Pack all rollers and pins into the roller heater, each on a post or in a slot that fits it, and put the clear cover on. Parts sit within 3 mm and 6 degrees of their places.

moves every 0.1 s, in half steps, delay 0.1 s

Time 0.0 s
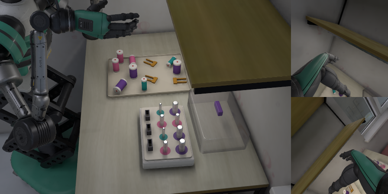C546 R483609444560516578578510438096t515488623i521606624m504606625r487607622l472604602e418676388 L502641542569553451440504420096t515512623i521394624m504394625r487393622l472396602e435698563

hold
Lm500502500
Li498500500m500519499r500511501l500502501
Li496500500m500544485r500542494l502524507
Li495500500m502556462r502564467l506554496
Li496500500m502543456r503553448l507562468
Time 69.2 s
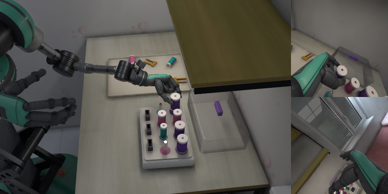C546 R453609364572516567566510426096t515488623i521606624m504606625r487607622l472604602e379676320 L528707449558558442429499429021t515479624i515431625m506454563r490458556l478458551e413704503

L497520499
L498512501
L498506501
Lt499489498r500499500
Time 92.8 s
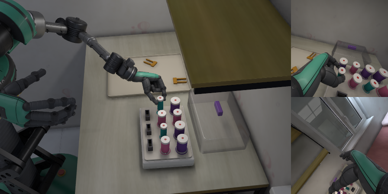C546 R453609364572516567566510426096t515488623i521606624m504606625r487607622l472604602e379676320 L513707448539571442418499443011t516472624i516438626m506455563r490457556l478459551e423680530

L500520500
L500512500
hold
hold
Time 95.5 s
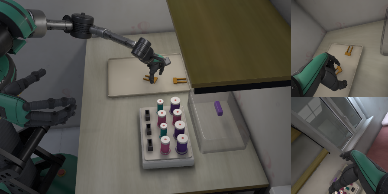C546 R453609364572516567566510426096t515488623i521606624m504606625r487607622l472604602e379676320 L510717495486599502449494414036t516488625i516419626m506456574r490459565l478461560e435672522

L500542558524486528500
L500534538517490516500
L500522519509496506500
L500510507
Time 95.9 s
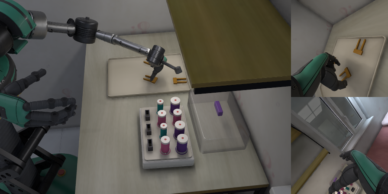C546 R453609364572516567566510426096t515488623i521606624m504606625r487607622l472604602e379676320 L510725506469594513458499409036t516488625i516419626m506456574r490460566l478461560e438673516

hold
hold
L500500500
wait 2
L495508499
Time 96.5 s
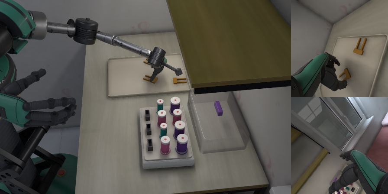C546 R453609364572516567566510426096t515488623i521606624m504606625r487607622l472604602e379676320 L510725506469594514458500409036t516488625i516419626m506456574r490460566l478461560e438673516

L492518498502500499500
L493526497
L496528498e499504498
L497524499
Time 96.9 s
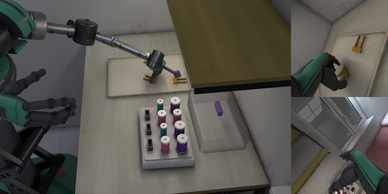C546 R453609364572516567566510426096t515488623i521606624m504606625r487607622l472604602e379676320 L509730506469594515458501409036t516488625i516419626m506456574r490460566l478461560e438674516

L498516501
Lt500499500
L498510501
hold
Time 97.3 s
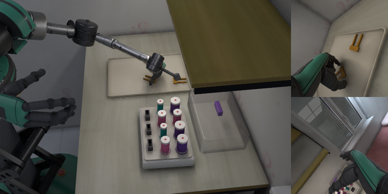C546 R453609364572516567566510426096t515488623i521606624m504606625r487607622l472604602e379676320 L509732506469594514458500409035t514488624i515419626m506456574r490460566l478461560e438674515

Li499500499
Lt502499500
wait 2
L498506501t503499500
hold
L498504501
Lt503499501
Lt503499501
hold
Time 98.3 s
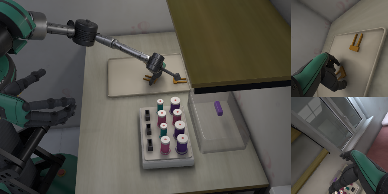C546 R453609364572516567566510426096t515488623i521606624m504606625r487607622l472604602e379676320 L509732506469594514458500409035t514488624i514419625m506456574r490460566l478461560e438674515

Lt503499500
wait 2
Lt501495500i500505500
hold
Li501505500
Lt501495500i501505500
hold
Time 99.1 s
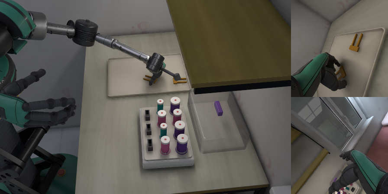C546 R453609364572516567566510426096t515488623i521606624m504606625r487607622l472604602e379676320 L509732506469594514458500409031t514486624i515424625m506456574r490460566l478461560e438674515

Li500504500
Lt501495500i499503500
Li499503500
Lt502495500i500503500
Lt501494500i500504500
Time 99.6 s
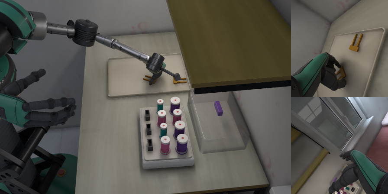C546 R453609364572516567566510426096t515488623i521606624m504606625r487607622l472604602e379676320 L509732506469594514458500409026t513484624i515430625m506456574r490460566l478461560e438674515

Lt502494500
Li500504500
Lt502494500i500504500
Lt502497500i500501500
Lt502493499i501504499m500500498r500500498l501500498
Lm500500497r500500497l501500497
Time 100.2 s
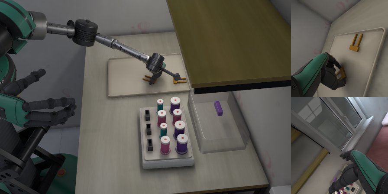C546 R453609364572516567566510426096t515488623i521606624m504606625r487607622l472604602e379676320 L509732506469594514458500409023t513483625i515432625m506456574r490460566l478461560e438674515

Lt502492499i501505499m500500497e495510496
L500504500m500500497r500500497l500500497e491524489
Lm500500497e487534482
L499504498m500500497r500499498l500499498e485540479
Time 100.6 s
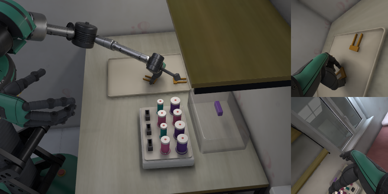C546 R453609364572516567566510426096t515488623i521606624m504606625r487607622l472604602e379676320 L509732506469594514458500409022t513481624i515432625m507456570r490460562l479461556e436678513

L499504498502502499500e485540476
Le485538472
Lm500500499r500499499l500500499e486536469
Le486534466
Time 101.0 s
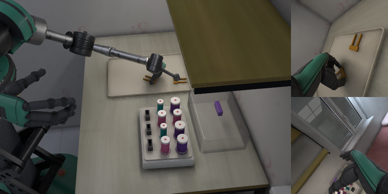C546 R453609364572516567566510426096t515488623i521606624m504606625r487607622l472604602e379676320 L509732506470594515458501409022t513481624i515432625m507456568r490459561l478460555e433686508

L500504500e487534463
L500502500e488530458
Le488528458
L498496501
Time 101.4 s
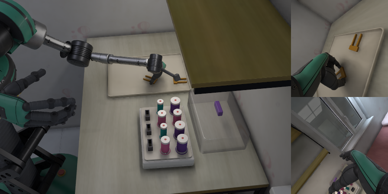C546 R453609364572516567566510426096t515488623i521606624m504606625r487607622l472604602e379676320 L509732506469594515458500409022t513481624i515432625m507456567r490459560l478460554e431692500

L497488499e497506488
L501474495500498496500t502495499i500505499e499502494
L504460484497496488500
L507450470497494476500t500495499
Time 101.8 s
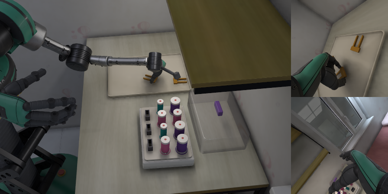C546 R453609364572516567566510426096t515488623i521606624m504606625r487607622l472604602e379676320 L510726504475596513460502409022t515481624i515432625m507456567r490459560l478460554e430693498

L511448453494492464500m500500501
L513452441491488454500
L513452436489488451500e480524468
L509456434489488451500
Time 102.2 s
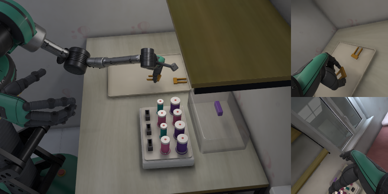C546 R453609364572516567566510426096t515488623i521606624m504606625r487607622l472604602e379676320 L513716493503600507468507406022t514481624i515432625m507456568r490459560l478460554e427697494

L503458432490486450500
L497462429490486450500
L491464428490488450500e473522479
L483468426490488450500e473520486
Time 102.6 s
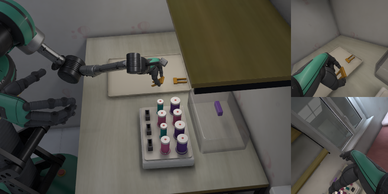C546 R453609364572516567566510426096t515488623i521606624m504606625r487607622l472604602e379676320 L514707476544590502483510402022t514481624i515432625m507456568r490459560l478460554e421702488

L476472423489488451500e470520481
L471476422489488451500
L464480421490486450500
L457486418489486448500
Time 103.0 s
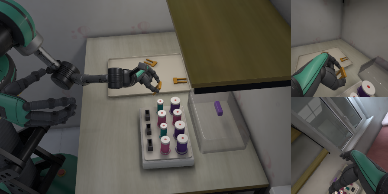C546 R453609364572516567566510426096t515488623i521606624m504606625r487607622l472604602e379676320 L508701459574568502497507400022t514481624i515432625m507456568r490459560l478460554e414707483

L453490416489488448500e466516471
L455496422491490454500e473512474
L458504432492490460500e476508472
L471510452494494471500e478506476
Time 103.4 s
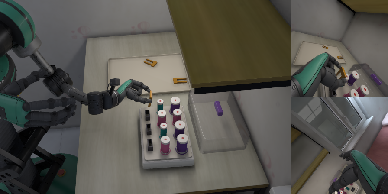C546 R453609364572516567566510426096t515488623i521606624m504606625r487607622l472604602e379676320 L500699445590544506506501400022t514481624i515432625m507456568r490459560l478460554e408709476

L483512473497496483500e480504482
L493510488e487502489
L498504497499500498500
hold
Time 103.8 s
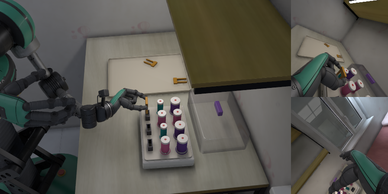C546 R453609364572516567566510426096t515488623i521606624m504606625r487607622l472604602e379676320 L498701441593536507508499400022t514481624i515432625m507456568r490459560l478460554e405710474

Lt499495500
hold
hold
hold
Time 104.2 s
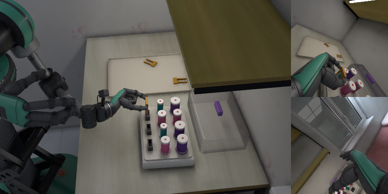C546 R453609364572516567566510426096t515488623i521606624m504606625r487607622l472604602e379676320 L498701441593536506507499400022t513481625i515432625m507456568r490459560l478460554e405710474

hold
L499502503
L499506503
L501508502
L502508503
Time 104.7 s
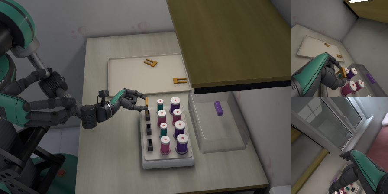C546 R453609364572516567566510426096t515488623i521606624m504606625r487607622l472604602e379676320 L498702441593536506507499400022t513481625i515432625m507456568r490459560l478460554e404710474

L500508504
L499508503500498500500
L501506502
L501504502
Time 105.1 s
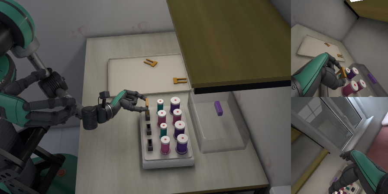C546 R453609364572516567566510426096t515488623i521606624m504606625r487607622l472604602e379676320 L498704442593536507508499400022t513481625i515432625m507456568r490459560l478460554e404710474

L501504502
L500504500
L500504500
hold
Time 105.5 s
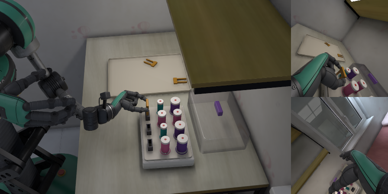C546 R453609364572516567566510426096t515488623i521606624m504606625r487607622l472604602e379676320 L499705442593536507508499400022t513481625i515432625m507456568r490459560l478460554e404710474

L498502501
L498502501
L500502500
L500504500
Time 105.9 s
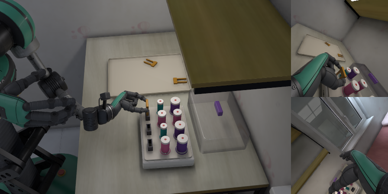C546 R453609364572516567566510426096t515488623i521606624m504606625r487607622l472604602e379676320 L499705442593536507508499400022t513481625i515432625m507456568r490459560l478460554e404710475

L500504500
L500506500
L500508500
L498510501
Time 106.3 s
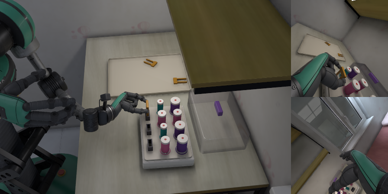C546 R453609364572516567566510426096t515488623i521606624m504606625r487607622l472604602e379676320 L499707442593536507508499400022t513481625i515432625m507456568r490459560l478460554e403711475

L498510501
L500510500
L500512500
L500512500
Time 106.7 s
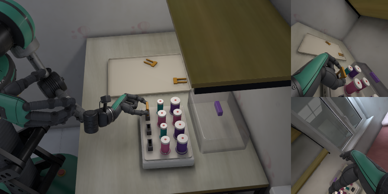C546 R453609364572516567566510426096t515488623i521606624m504606625r487607622l472604602e379676320 L499710442593536507508499400022t513481625i515432625m507456568r490459560l478460554e403711475

L498510501
L498508501
L500506500
L500498500
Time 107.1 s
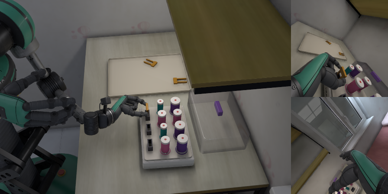C546 R453609364572516567566510426096t515488623i521606624m504606625r487607622l472604602e379676320 L498711442593536507508499400022t514481625i515432625m507456568r490459560l478460554e402711475

hold
hold
hold
L500498500
hold
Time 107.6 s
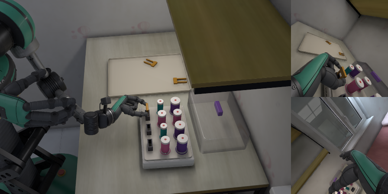C546 R453609364572516567566510426096t515488623i521606624m504606625r487607622l472604602e379676320 L498711442593536507508499400022t513481625i515432625m507456568r490459560l478460554e402711475

Lt500498500i501503500
L500498500t501500500i501500500
L500496500t500501500i500499500
Lt500502500i499498500
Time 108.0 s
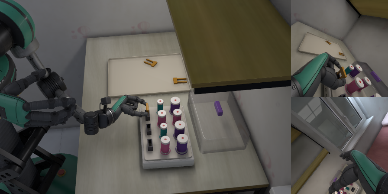C546 R453609364572516567566510426096t515488623i521606624m504606625r487607622l472604602e379676320 L498710442593536507508499400023t514482625i516431625m507456568r490459560l478460554e402711475

L500492500t500502500i499498500
L498482501t500503500i500497500
L504472510t500507500i500490500m500500502r500500502l500500502
L512464523500500504500t501505500i500490500l501501503
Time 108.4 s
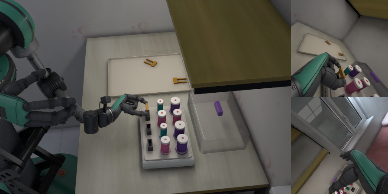C546 R453609364572516567566510426096t515488623i521606624m504606625r487607622l472604602e379676320 L499707443593536507508499400029t513485625i515427626m507456569r490459560l478460555e403711475

L522464543500502512500t501503500m500500505
L533472566500502516500r500500502l501501503
L543480582499502517500r500500502l500500502e522494536
L546488587498500520500t501499500e526492538
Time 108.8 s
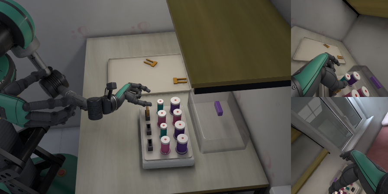C546 R453609364572516567566510426096t515488623i521606624m504606625r487607622l472604602e379676320 L504702453589545506507500400036t514488625i515419626m507456573r490459563l479461558e406710480

L547496588499502522500m500500501r500500502l500500501e527490540
L547504588501502521500e527488544
L547512588500502519500r500501501e524486544
L544520588500500519500r500501501e520486537
